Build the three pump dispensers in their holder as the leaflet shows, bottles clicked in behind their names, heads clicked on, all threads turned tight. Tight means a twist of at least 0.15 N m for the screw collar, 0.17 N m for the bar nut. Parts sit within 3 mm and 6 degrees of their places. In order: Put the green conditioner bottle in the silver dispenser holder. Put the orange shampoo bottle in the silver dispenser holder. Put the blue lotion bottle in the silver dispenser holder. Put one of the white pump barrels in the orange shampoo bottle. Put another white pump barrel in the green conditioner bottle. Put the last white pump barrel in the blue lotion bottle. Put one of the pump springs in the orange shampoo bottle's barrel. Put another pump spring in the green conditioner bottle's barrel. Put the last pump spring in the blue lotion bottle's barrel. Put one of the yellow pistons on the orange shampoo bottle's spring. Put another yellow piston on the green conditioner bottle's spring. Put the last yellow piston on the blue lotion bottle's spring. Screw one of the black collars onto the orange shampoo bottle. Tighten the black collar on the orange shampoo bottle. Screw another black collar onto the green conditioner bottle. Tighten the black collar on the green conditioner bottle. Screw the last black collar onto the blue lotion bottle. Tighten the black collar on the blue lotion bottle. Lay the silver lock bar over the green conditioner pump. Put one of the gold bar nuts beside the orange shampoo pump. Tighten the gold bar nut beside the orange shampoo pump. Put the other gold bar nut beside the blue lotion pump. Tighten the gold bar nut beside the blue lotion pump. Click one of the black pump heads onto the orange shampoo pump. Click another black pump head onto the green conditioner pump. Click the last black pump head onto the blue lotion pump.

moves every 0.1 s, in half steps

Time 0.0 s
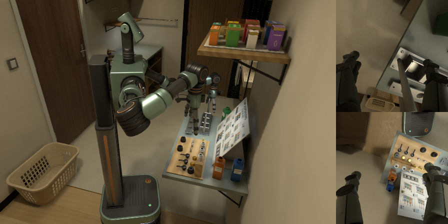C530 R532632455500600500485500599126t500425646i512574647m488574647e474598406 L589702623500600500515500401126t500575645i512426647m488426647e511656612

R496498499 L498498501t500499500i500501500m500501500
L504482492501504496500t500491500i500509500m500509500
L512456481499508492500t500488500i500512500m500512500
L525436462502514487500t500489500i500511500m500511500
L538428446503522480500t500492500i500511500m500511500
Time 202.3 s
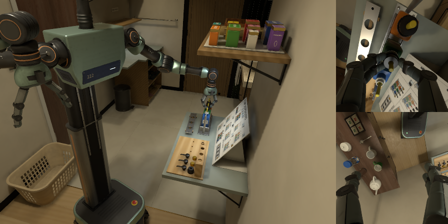C530 R413583388500600500555500583126t500425646i512574647m488574647e337549391 L575681587500600500599500511022t500520646i512481646m488480646e498611596

Lt500503500i500497500m500497500
Lt500504500i500496500m500496500
Lt500506500i500496500m500495500
Lt500504500i500496500m500495500
Li500496500m500495500
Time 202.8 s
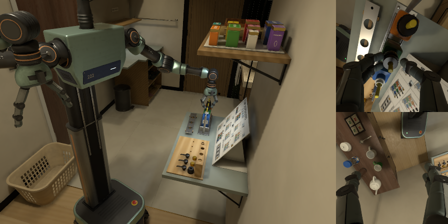C530 R413583388500600500555500583126t500425646i512574647m488574647e337549391 L576682586500600500599500511034t500526646i512476646m488475646e498611596

L496498501500476500500m500499500
L496496501500432500500i500501500m500502500
L497492503500400500500
L499490503500390500500
L498492501500388500500
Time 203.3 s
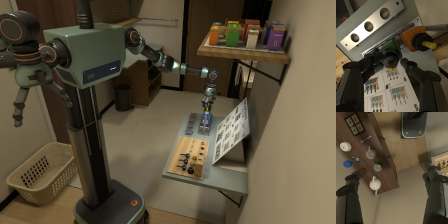C530 R413583388500600500555500583126t500425646i512574647m488574647e337549391 L576681587500600500568500573034t500526646i512475646m488475646e497611596

L496494501500386500500
L494496502500386500500
L496498501500384500500
L498498501500384500500
L498498501500388500500
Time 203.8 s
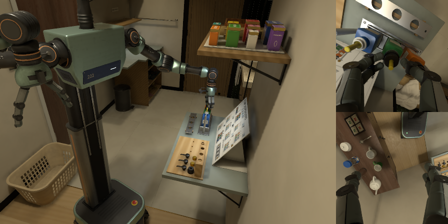C530 R413583388500600500555500583126t500425646i512574647m488574647e337549391 L575681587500600500473500596034t500526646i512475646m488475646e497611597

L496498501500386500500
L496498501500386500500
L496498501500386500500
L497498499500386500500
L497498499500386500500
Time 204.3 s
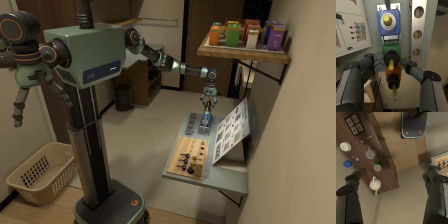C530 R413583388500600500555500583126t500425646i512574647m488574647e337549391 L575681587500600500407500537034t500526646i512475646m488475646e497611597

L497498499500386500500
L497498499500388500500
L497496499500388500500
L498498501500386500500
L498498501500386500500
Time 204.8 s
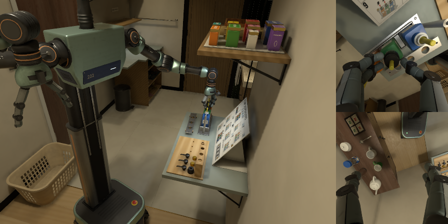C530 R413583388500600500555500583126t500425646i512574647m488574647e337549391 L575681586500600500426500432034t500526646i512475646m488475646e497611597

L500498500500388500500
L499498498500388500500
L500498500500384500500
L500498500502386499500
L500498500500388500500
